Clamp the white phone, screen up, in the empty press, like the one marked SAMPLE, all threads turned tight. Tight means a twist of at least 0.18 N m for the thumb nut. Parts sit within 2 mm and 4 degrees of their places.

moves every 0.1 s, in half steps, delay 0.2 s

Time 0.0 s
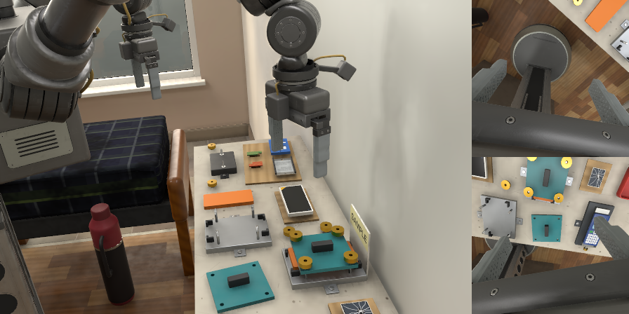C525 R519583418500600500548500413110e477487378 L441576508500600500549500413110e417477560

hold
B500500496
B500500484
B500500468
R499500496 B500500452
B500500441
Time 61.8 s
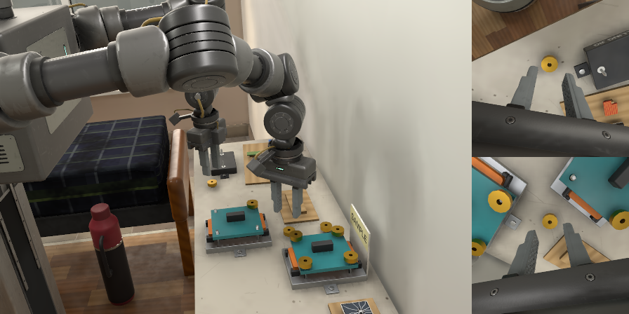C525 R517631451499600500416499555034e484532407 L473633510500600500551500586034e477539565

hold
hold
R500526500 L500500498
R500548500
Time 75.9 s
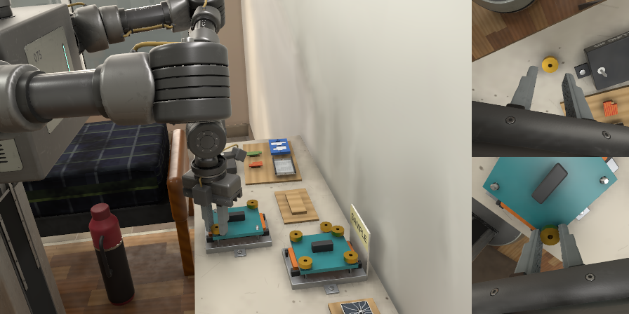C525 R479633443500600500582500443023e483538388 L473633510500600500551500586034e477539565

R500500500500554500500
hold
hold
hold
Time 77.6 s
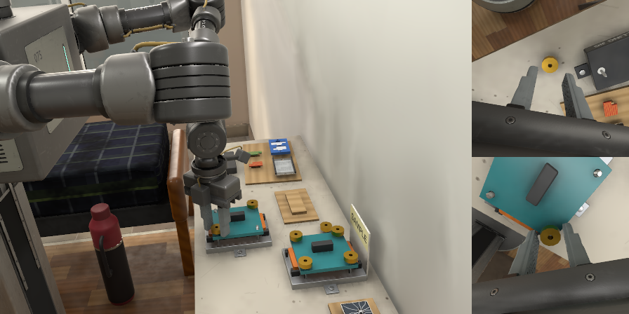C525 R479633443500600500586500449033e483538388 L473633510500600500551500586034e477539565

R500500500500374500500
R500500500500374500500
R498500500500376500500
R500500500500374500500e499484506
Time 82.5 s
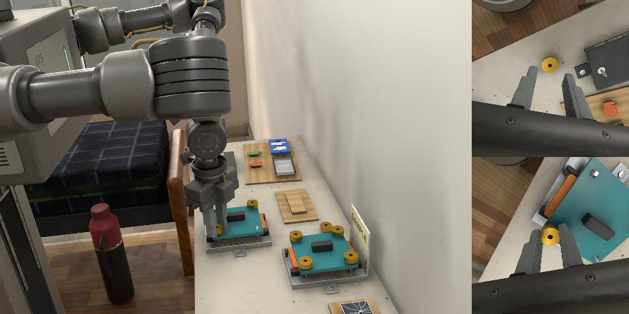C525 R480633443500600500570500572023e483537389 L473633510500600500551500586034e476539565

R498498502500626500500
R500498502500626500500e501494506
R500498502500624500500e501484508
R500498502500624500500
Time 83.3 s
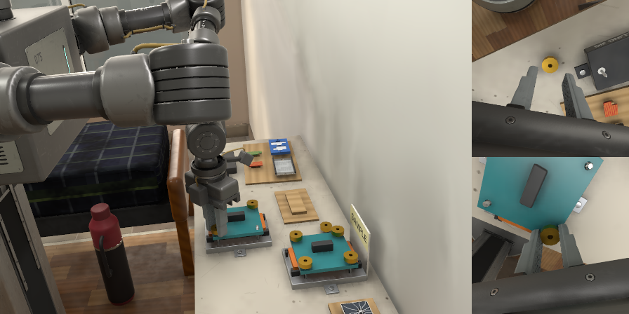C525 R479633443500600500555500416023e483539388 L473633510500600500551500586034e476539565

hold
R500498500500500500500
hold
R500498500500500500510
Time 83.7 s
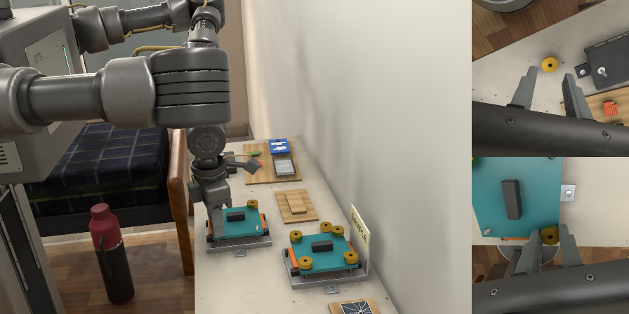C525 R479633443500600500533500406023e483539388 L473633510500600500551500586034e476539565

hold
hold
hold
R500500500500474500500
R500500500500430500500
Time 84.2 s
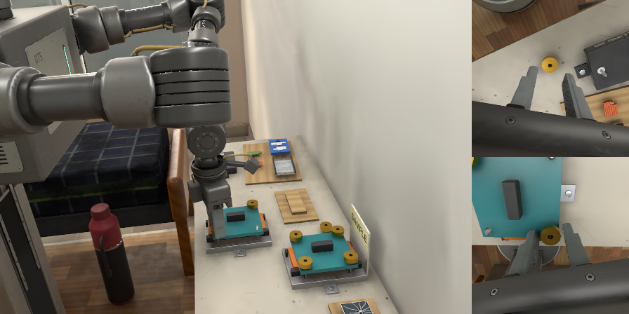C525 R479633443500600500533500406033e483539388 L473633510500600500551500586034e476539565

R500500500500392500500
R498500500500378500500e500482510
R498500500500376500500
R500498500500374500500
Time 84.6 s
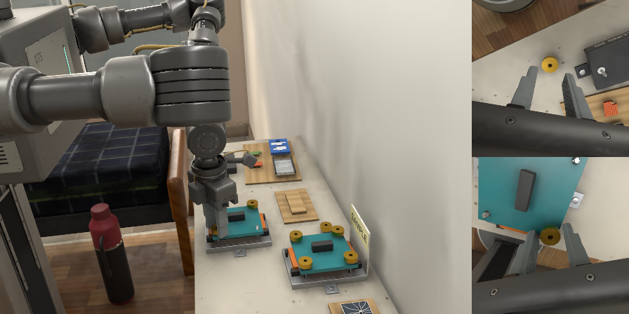C525 R479633443500600500567500425033e483538388 L473633510500600500551500586034e476539565

R500500500500374500500
R500500500500376500500
R500500500500374500500e499484506
R500500500500372500500
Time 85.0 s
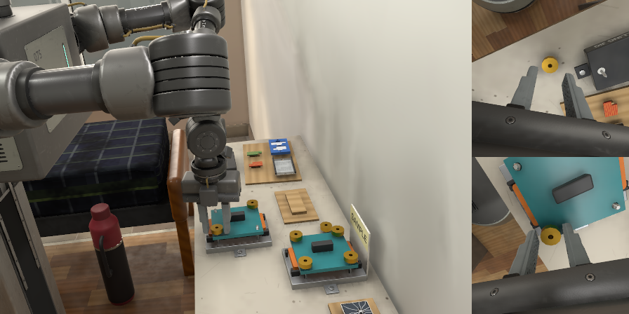C525 R479633443500600500600500499033e483535389 L473633510500600500551500586034e477539565

R500498498500374500500
R500498500500376500500e499484506
R500500498500376498500
R500500500500374498500
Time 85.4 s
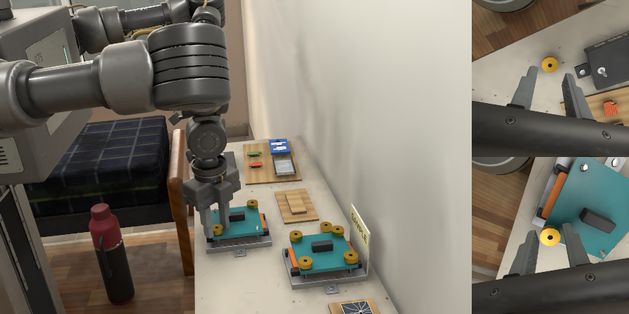C525 R479633443500600500558500582033e483532391 L473633510500600500551500586034e476539565

R500500500500374500500e500482510
R500500500500374500500
R500498500500374500500
R498500500500376500500
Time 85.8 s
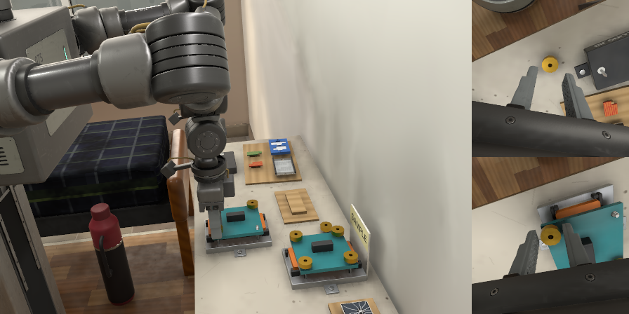C525 R479633443500600500477500597033e482529393 L473633510500600500551500586034e476539565

R500500500500376500500e498486510
R500500500500374500500
R500498500500374500500
R500498500500374500500e498484510
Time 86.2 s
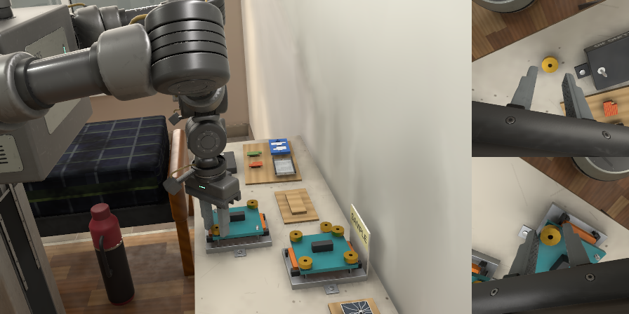C525 R479633443500600500412500548033e482527394 L473633510500600500551500586034e476539565

R500500500500374500500
R500500500500376500500e501506496
R500500500500374500500
R500500500500376500500
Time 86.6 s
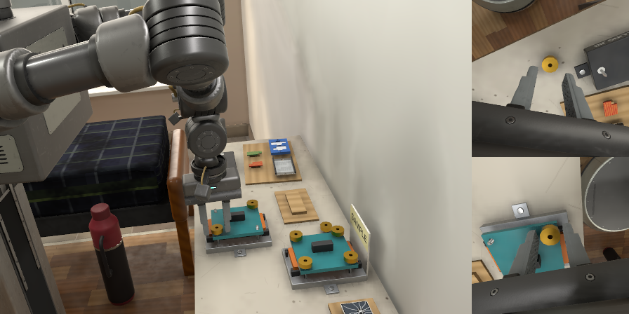C525 R479633443500600500403500476033e482524396 L473633510500600500551500586034e476539565

R500500500500400500500
R500500500500446500500
R500500500
R500500500500498500500
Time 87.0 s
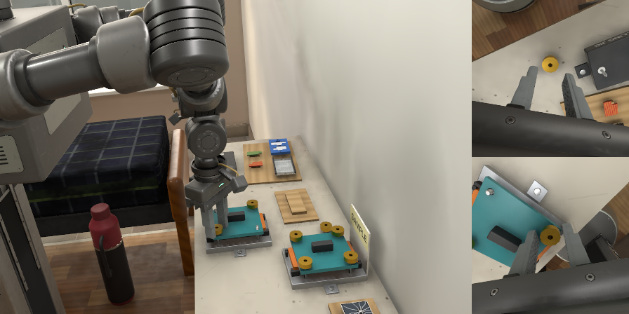C525 R479633443500600500449500414033e482525395 L473633510500600500551500586034e476539565

hold
R500500500500500500467
hold
hold
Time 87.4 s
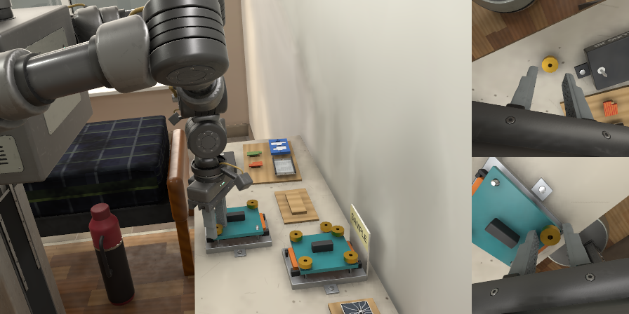C525 R479633443500600500457500410033e482525395 L473633510500600500551500586034e476539565

hold
R500500500500508500500
R500500500500546500500
R500500500500590500500e501506494
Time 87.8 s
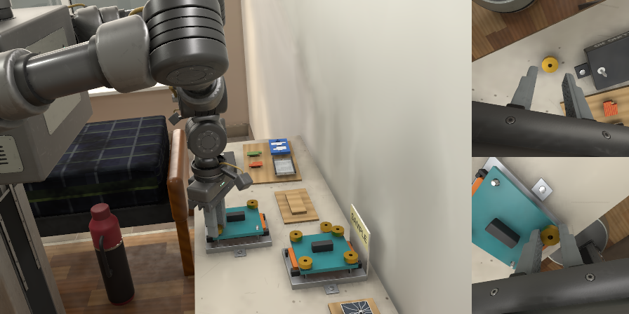C525 R479633443500600500457500410023e482525395 L473633510500600500551500586034e476539565

R500500500500618500500
R500500500500620500500
R500500500500622500500
R500500500500622500500e501512492
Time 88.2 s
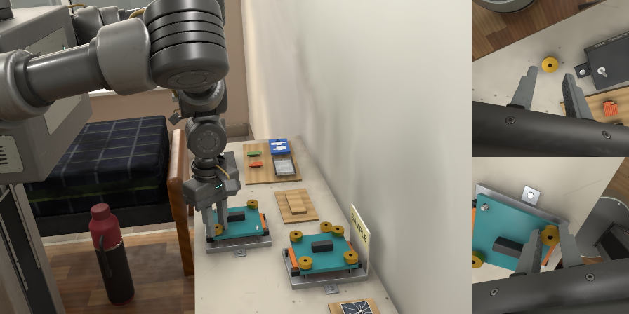C525 R479633443500600500419500441023e482526394 L473633510500600500551500586034e476539565

R500500500500624500500
R500500500500624500500
R500500500500624500500e501512494
R500500500500622500500
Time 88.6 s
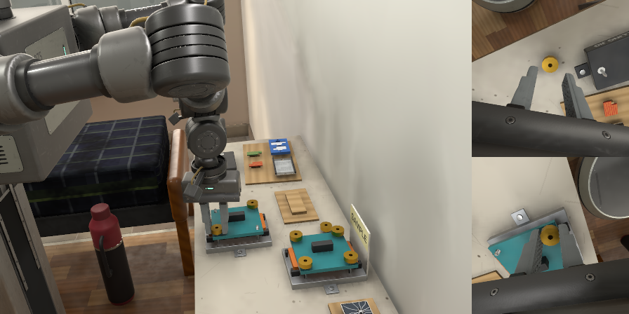C525 R479633443500600500405500530023e483530392 L473633510500600500551500586034e476539565

R500500500500624500500
R500500500500624500500
R500500500500624500500e499510492
R500500500500622500500
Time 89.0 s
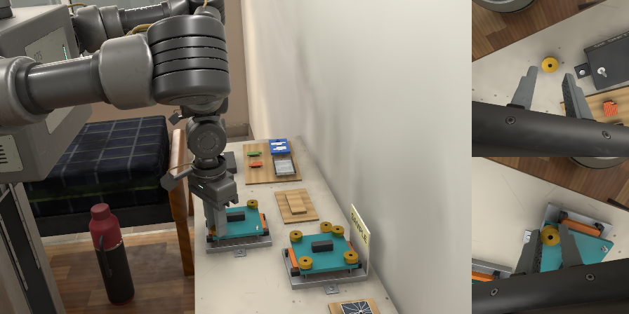C525 R479633443500600500448500586023e483532391 L473633510500600500551500586034e476539565

R500500500500622500500
R500500500500624500500
R500500500500624500500e501510496
R500500500500624500500
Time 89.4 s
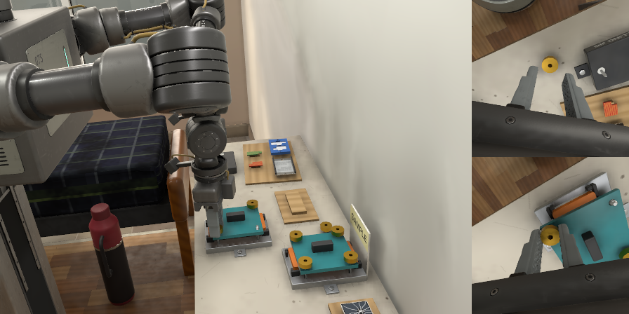C525 R479633443500600500538500593023e483536389 L473633510500600500551500586034e476539565

R500500498500624500500
R500500498500622500500
R500500498500622500500e500506500
R500500498500622500500
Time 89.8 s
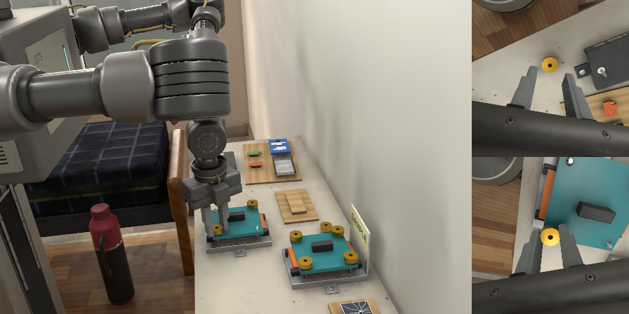C525 R479633443500600500590500543023e483537389 L473633510500600500551500586034e476539565

R500500498500622500500e500500502
R500500498500622500500e499490506
R500500498500624500500
R500500500500616500500
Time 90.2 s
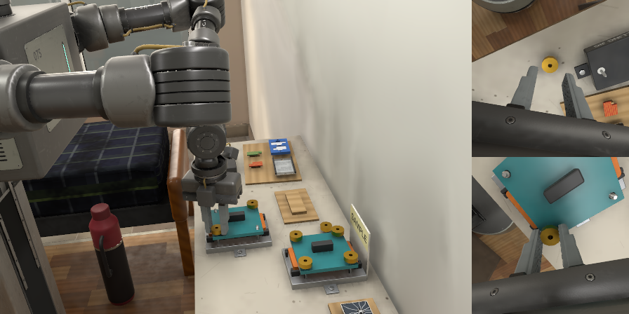C525 R479633443500600500593500464023e483539388 L473633510500600500551500586034e477539565

R500500500500578500500
hold
R500500500500508500500
hold
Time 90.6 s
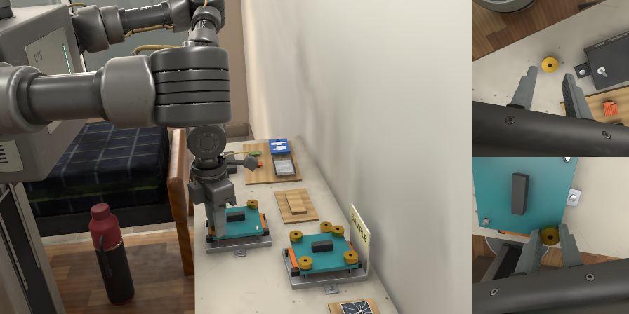C525 R479633443500600500545500411023e483539388 L473633510500600500551500586034e477539565

hold
hold
L498524500
L496548499
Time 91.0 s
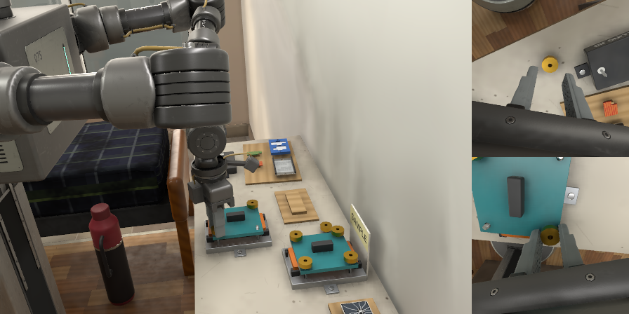C525 R479633443500600500542500409023e483539388 L473633510500600500551500586034e477539565

L498558500
L500546500
L500528500
hold
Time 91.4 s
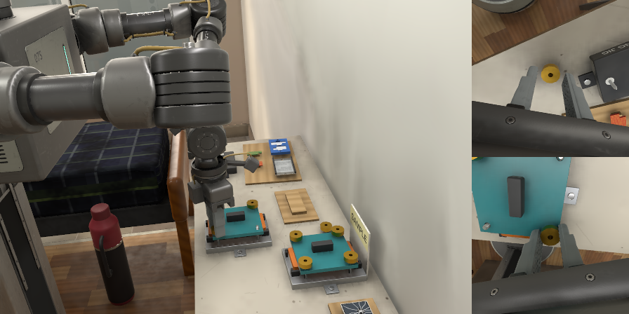C525 R479633443500600500542500409023e483539388 L472641510500600500551500586034e477545564

hold
hold
R498500500500498500511 L500498500500500500466
hold
hold
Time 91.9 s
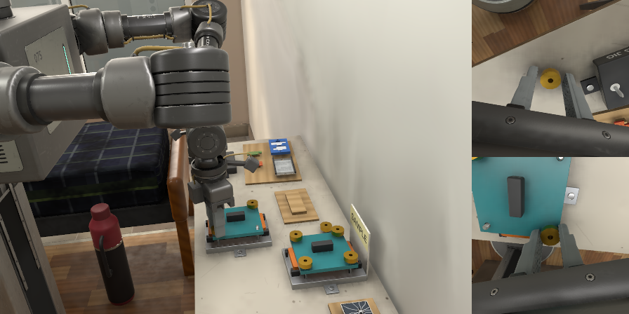C525 R479633443500600500542500409023e483539388 L472644510500600500551500586034e477548564

R500500500
R502496500 L498496500500494500500
R514474503500498500500e498472502 L500476500500456500500
R533454506500494500500e496472501 L500454500500414500500e500466502
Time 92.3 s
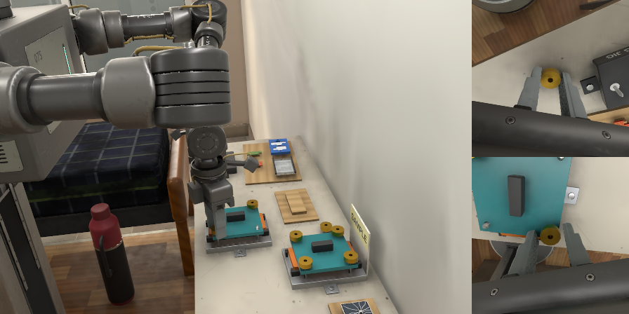C525 R479633443500600500543500410034e483539388 L472644510500600500551500586025e477547564

R573458513500490498500e498464510 L500438498500386500500e498438498
R606480519503490496500e502480523 L499434496500378500500e498430489
R634494524503490494500e507486540 L503440486500374500500e498442487
R637502527503490496500e509502552 L503452472500374502500e502466476
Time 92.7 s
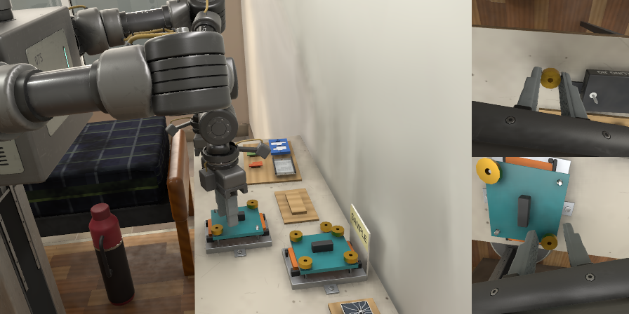C525 R489627444501600500547500412034e482535388 L472635510500600500497500600025e477542565

R639502527501490496500e509506565 L507468448500374502500e509470451
R637502527503490494500e508512577 L509482428500376500500e512472421
R634504524503490494500e506518589 L510492412500378500500e514488411
R624510521503490494500e502528600 L511496406500378500500e512506411
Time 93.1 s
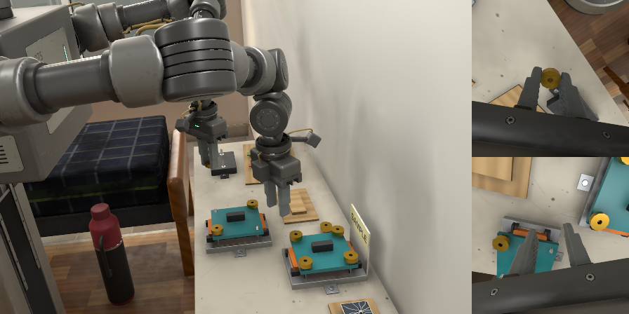C525 R518627450503600502553500415034e484534402 L473626501500600500417500556025e478531556

R591528516501490494500 L511498404500378500500e509500408
R552544514501492496500 L511498404500374500500e503498403
R519538506500494498500 L510496402498374500500e499504406
L510496400498376500500e497516416
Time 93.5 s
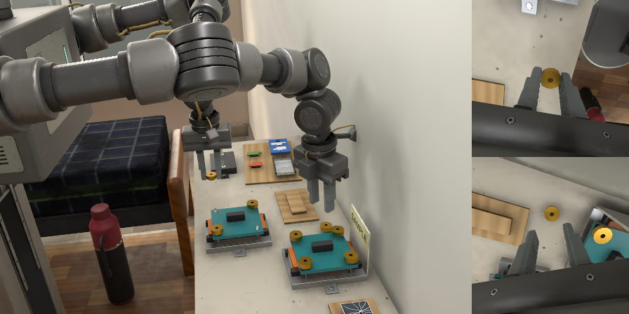C525 R536630453505600504558501419034e484538416 L475626485500600500401500487025e480531542

L508496410500388500500
R500500500 L508498424500402500500
L504498456500438500500
L503500482
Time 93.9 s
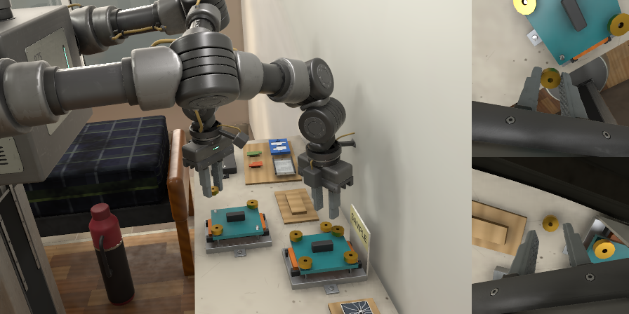C525 R538633453505600504560500420034e484542419 L477625467499600500440500420025e479533525

hold
hold
L500498502500500498500
hold
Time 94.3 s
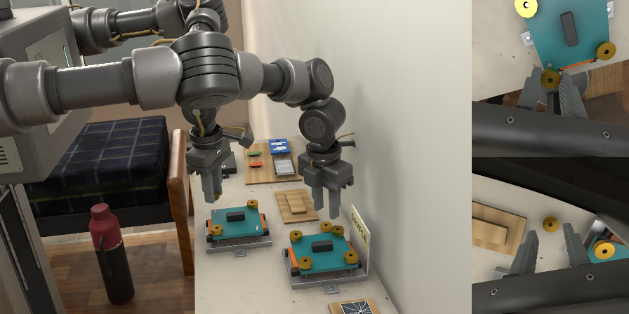C525 R538633454505600504560500420034e484542419 L478625463500600500456500410025e478535520

hold
L498500500
hold
L498502500
L500516500500498500500
L500530502500494500500
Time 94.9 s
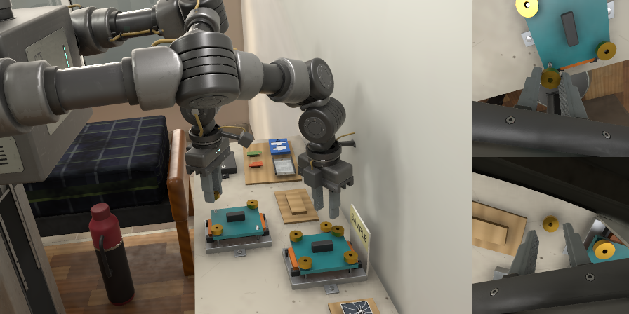C525 R538633453505600504560500420034e484542419 L477625463500600500456500410025e478535520

L500534502
L500528500
L500520500
L500514500500504500500
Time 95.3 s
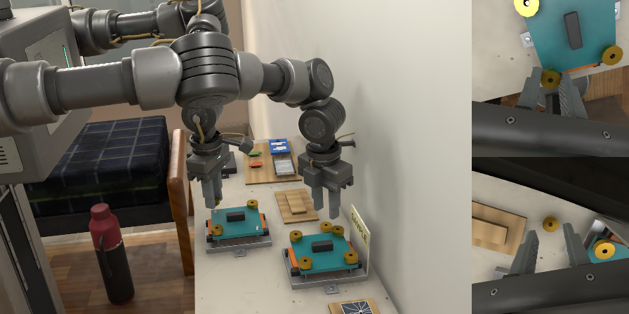C525 R538633453505600504560500420034e484542419 L477630463500600500458500409025e479539519

L500508500500542500500
L500504500500586500500e499478496
L500502500500616500500
L498502500500624500500
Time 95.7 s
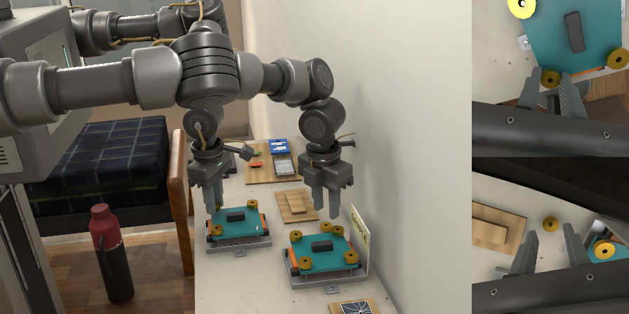C525 R538633453505600504560500420034e484542419 L478633463500600500451500413025e479541519

L498502500500624500500e494468489
L498502500500624500500
L498502500500624500500
L498502500500626500500
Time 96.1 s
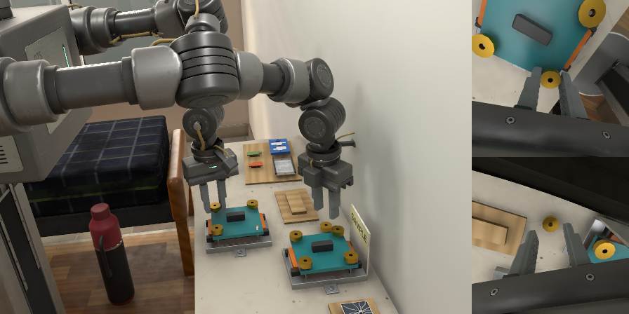C525 R538633453505600504560500420034e484542419 L478633463500600500403500475025e478535517

L498502500500624500500e491470482
L498502500500626500500
L498502500502624500500e496486491
L498502500502626500500
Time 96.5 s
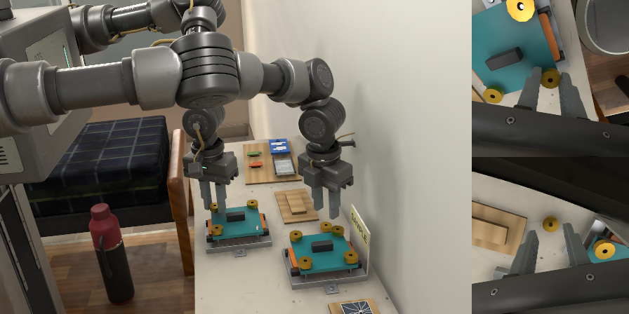C525 R538633453505600504560500420034e484542419 L478633463500600500417500555025e476529515

L498502500500624500500e500500500
L498502500500624500500e502504502
L498502500500624500500e502506502
L498502502500626500500e500502500
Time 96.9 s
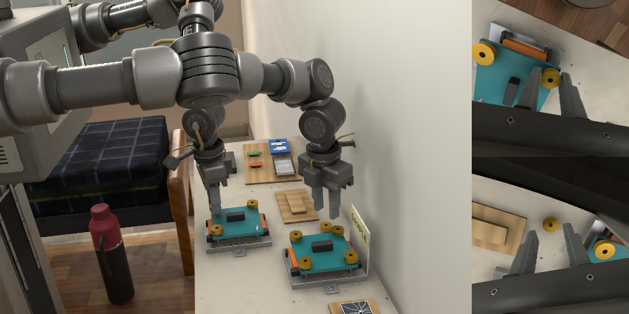C525 R538633453505600504560500420034e484542419 L478633463500600500485500599025e475526513

L498500502500624500500e500500500
L498500502502626500500e500504498
L498500502502626500500
L498500502500624500500e502506502
